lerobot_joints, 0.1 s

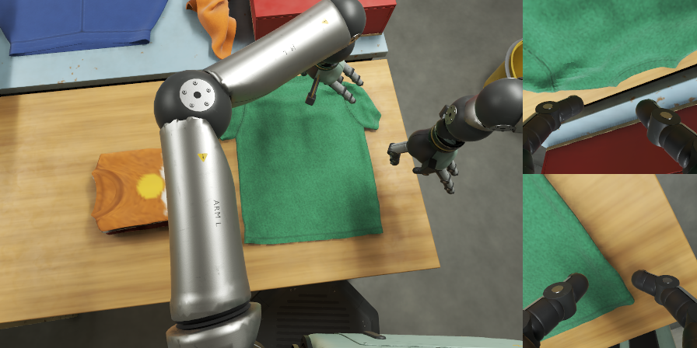R joints 114 30 -120 115 -62 13 -75, 468 -121 139, -1 6 -100, -36 -93 -5, 34, tips 0 -27 145, 23 101 130, 0 25 146, -23 102 129. L joints 99 16 -106 73 -69 -2 37, 688 82 142, 30 -2 -95, 35 93 9, 42, tips 0 30 145, 23 -102 129, 0 -29 146, -23 -102 129. Torso joints 705. Base. Camera 196 211 913, 30 0 -95, 3 -100 1
{"right_j1.pos": 114.4, "right_j2.pos": 29.6, "right_j3.pos": -119.9, "right_j4.pos": 115.4, "right_j5.pos": -62.2, "right_j6.pos": 12.9, "right_j7.pos": -75.4, "right_grip.pos": 27, "right_thumb_x.pos": 0.0, "right_thumb_y.pos": -26.7, "right_thumb_z.pos": 144.8, "right_index_x.pos": 23.0, "right_index_y.pos": 101.4, "right_index_z.pos": 130.3, "right_middle_x.pos": 0.0, "right_middle_y.pos": 25.2, "right_middle_z.pos": 146.4, "right_ring_x.pos": -23.0, "right_ring_y.pos": 102.4, "right_ring_z.pos": 129.1, "left_j1.pos": 98.9, "left_j2.pos": 15.7, "left_j3.pos": -105.9, "left_j4.pos": 73.2, "left_j5.pos": -69.2, "left_j6.pos": -2.1, "left_j7.pos": 36.9, "left_grip.pos": 33, "left_thumb_x.pos": 0.0, "left_thumb_y.pos": 30.5, "left_thumb_z.pos": 145.1, "left_index_x.pos": 23.0, "left_index_y.pos": -102.2, "left_index_z.pos": 129.1, "left_middle_x.pos": 0.0, "left_middle_y.pos": -29.0, "left_middle_z.pos": 146.5, "left_ring_x.pos": -23.0, "left_ring_y.pos": -102.5, "left_ring_z.pos": 129.1, "t1.pos": 705.2, "forward.pos": 0.0, "left.pos": 0.0, "turn_left.pos": 0.0}

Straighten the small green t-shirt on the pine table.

{"right_j1.pos": 113.5, "right_j2.pos": 28.3, "right_j3.pos": -120.5, "right_j4.pos": 119.9, "right_j5.pos": -60.9, "right_j6.pos": 10.0, "right_j7.pos": -78.3, "right_grip.pos": 27, "right_thumb_x.pos": 0.0, "right_thumb_y.pos": -26.0, "right_thumb_z.pos": 144.8, "right_index_x.pos": 23.0, "right_index_y.pos": 103.4, "right_index_z.pos": 129.1, "right_middle_x.pos": 0.0, "right_middle_y.pos": 25.6, "right_middle_z.pos": 146.2, "right_ring_x.pos": -23.0, "right_ring_y.pos": 101.9, "right_ring_z.pos": 129.4, "left_j1.pos": 96.6, "left_j2.pos": 9.1, "left_j3.pos": -105.1, "left_j4.pos": 66.9, "left_j5.pos": -69.6, "left_j6.pos": -4.2, "left_j7.pos": 45.5, "left_grip.pos": 33, "left_thumb_x.pos": 0.0, "left_thumb_y.pos": 30.0, "left_thumb_z.pos": 144.6, "left_index_x.pos": 23.0, "left_index_y.pos": -102.3, "left_index_z.pos": 129.1, "left_middle_x.pos": 0.0, "left_middle_y.pos": -29.1, "left_middle_z.pos": 146.5, "left_ring_x.pos": -23.0, "left_ring_y.pos": -102.5, "left_ring_z.pos": 129.0, "t1.pos": 705.6, "forward.pos": 0.0, "left.pos": 0.0, "turn_left.pos": 0.0}
